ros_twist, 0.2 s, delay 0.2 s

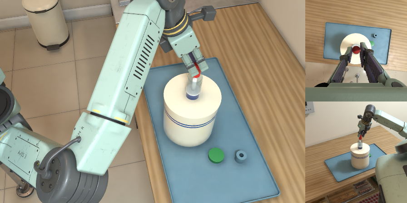R 680 209 304, 35 20 -91, 50 -87 0, 21. Camera 691 -310 853, -13 57 -81, 98 21 -1

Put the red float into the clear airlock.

twist: {linear: {x: 0.003, y: -0.002, z: -0.060}, angular: {x: 0.00, y: 0.00, z: 0.00}}
gripper: {position: 0.010}
